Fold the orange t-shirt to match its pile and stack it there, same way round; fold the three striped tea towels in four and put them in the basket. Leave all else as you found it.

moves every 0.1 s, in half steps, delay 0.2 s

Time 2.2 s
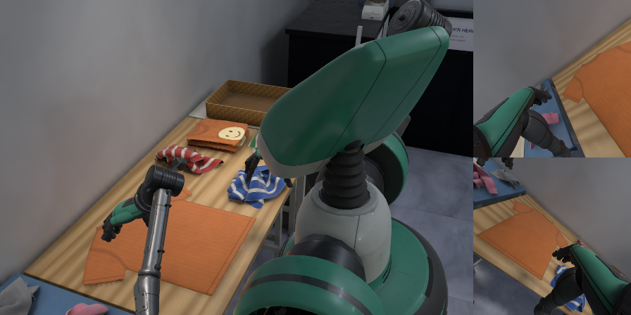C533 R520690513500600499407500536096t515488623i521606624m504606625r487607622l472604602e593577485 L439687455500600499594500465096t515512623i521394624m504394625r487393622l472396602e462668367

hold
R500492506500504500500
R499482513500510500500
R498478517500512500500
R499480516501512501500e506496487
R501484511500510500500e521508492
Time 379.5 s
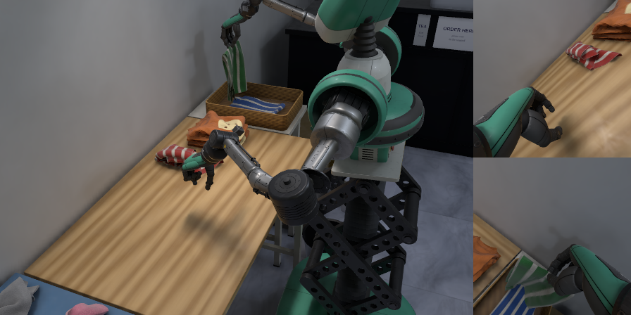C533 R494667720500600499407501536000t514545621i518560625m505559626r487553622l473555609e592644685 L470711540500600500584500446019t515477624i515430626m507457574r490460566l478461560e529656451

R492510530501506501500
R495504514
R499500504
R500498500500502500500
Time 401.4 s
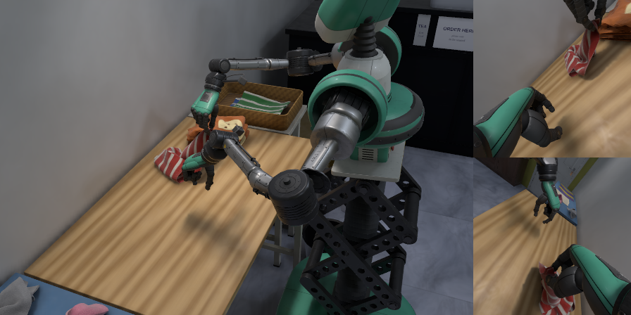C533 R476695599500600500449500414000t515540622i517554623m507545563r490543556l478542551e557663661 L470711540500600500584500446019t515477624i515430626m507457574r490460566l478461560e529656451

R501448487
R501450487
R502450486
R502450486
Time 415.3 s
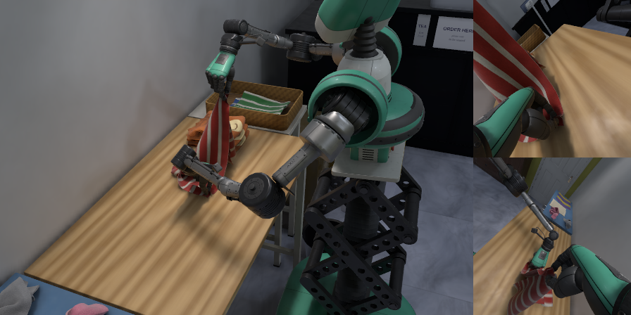C533 R490666597500600500449500414000t515540622i517554623m507545563r490543556l478542551e559653667 L472740568500600500463500407000t515460623i516446624m506455563r490457556l478458551e514682486

hold
R500498500 L500492497
L498478496
R500494500 L498458496
R500492500 L500444494t504469484
R501492501 L500438492
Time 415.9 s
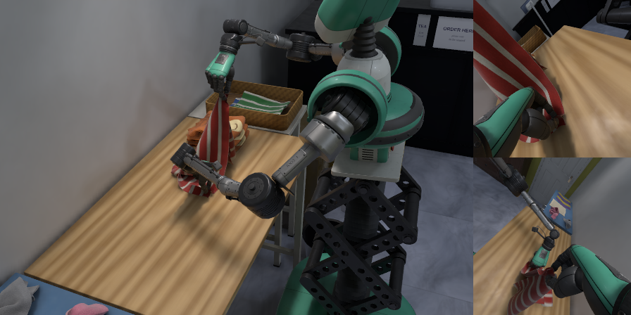C533 R490665597500600500449500414000t515540622i517554623m507545563r490543556l478542551e559652667 L471735567500600500463500407000t516460623i516446624m506455563r490457556l478458551e514680484

R504494504 L498440487
R505492507500498500500 L498440485
R506492508500496500500 L498442482500498500500i506530483
R506490508500496500500 L496442480
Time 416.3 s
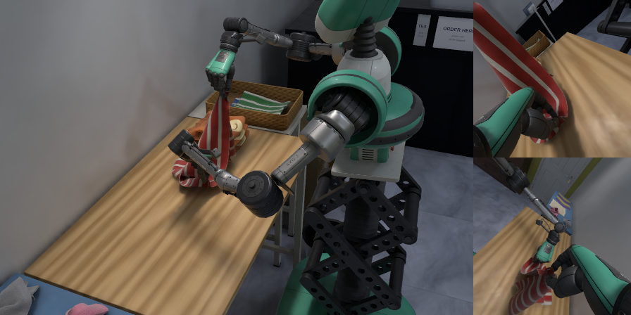C533 R490664598500600500449500414000t515540622i517554623m507545563r490543556l478542551e559652667 L471722565500600500463500407000t515459623i516445624m506455563r490457556l478458551e513676481

R506490508500496500500 L499442480499498499500
R506490511500496500500 L498440482
R506492511500496500500 L496442480501498499500
R506492508500496500500 L498442482501496499500
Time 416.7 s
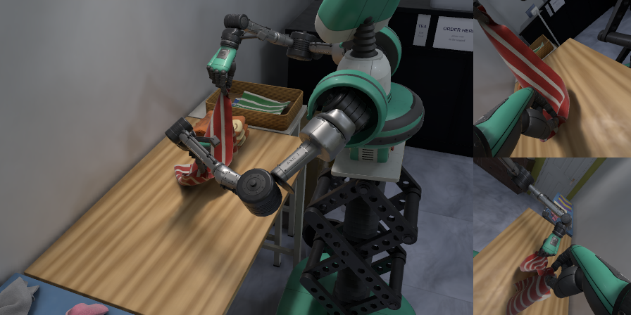C533 R492662600500600500452500412000t515540622i517554623m507545563r490543556l478542551e560651668 L470708560500600500465500406000t516459623i517445624m506455563r490457556l478458551e512672477

R506492508500496500500 L498442482e495474485
R508492509500496500500 L497442479
R508492509500496500500 L496444478500498500500
R509492514500494500500 L497446476500496500500
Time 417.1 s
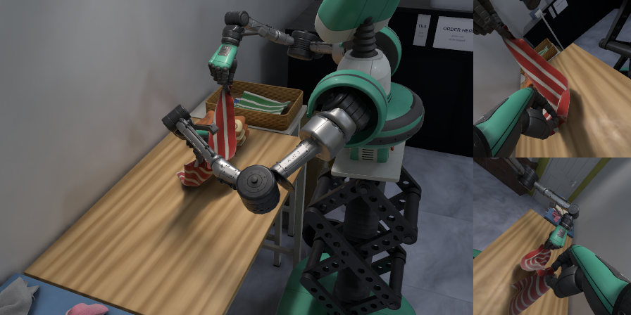C533 R493660602500600500455500411000t516540622i517554623m507545563r490543556l478542551e561651669 L470697556500600500466500406000t516459623i517445624m506455563r490457556l478458551e511667474

R510494519500492500500 L498446472
R513496522501492499500 L498446469500498500500
R513498522501494499500 L498448469499496499500
R513496522500494500500 L498448466
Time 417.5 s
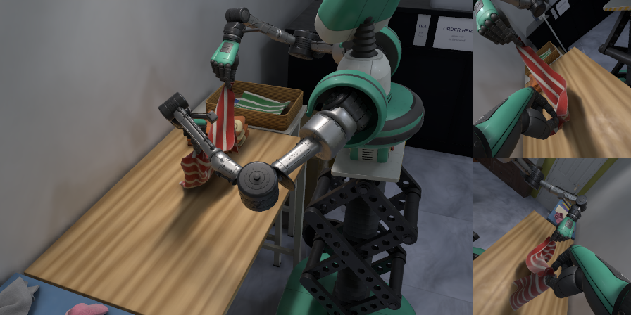C533 R495659606500600500459500409000t516540622i517555623m507545563r490543556l478542551e562651670 L469685551500600501468500405000t516459623i517445624m506455563r490457556l478458551e511662470

R514496523500492500500 L498450466500498500500
R514496523500492500500 L498448469500496500500
R513498522500492500500 L500448467
R513498525500492500500 L500448467500498500500
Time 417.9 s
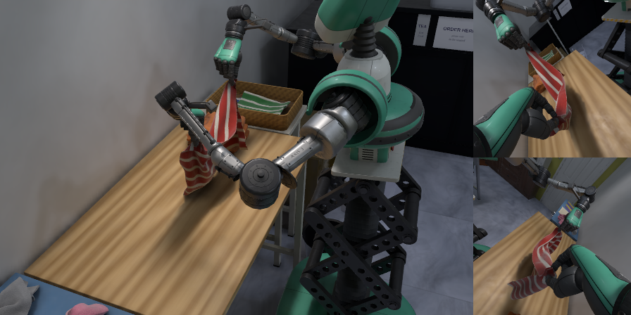C533 R497659611500600500464500407000t516540622i517555623m507545563r490543556l478542551e565651672 L469674544500600500471500404000t516459623i517445624m506455563r490457556l478458551e512658467

R514498526500492500500 L500450467
R517498526500494500500 L500454470
R517500523501494499500e519494512 L501460474
R512500519501494499500 L503470481
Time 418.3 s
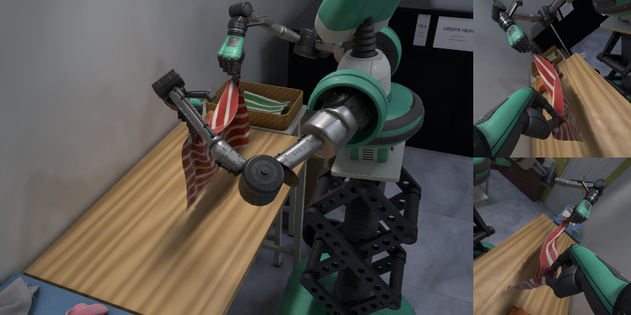C533 R500658616500600500469500405000t516540622i517555623m507545563r490543556l478542551e568651674 L469663537500600501472500404000t516459623i517445624m506455563r490457556l478458551e513654465

R508498512500496500500 L502478486
R505500507 L501490493
hold
hold
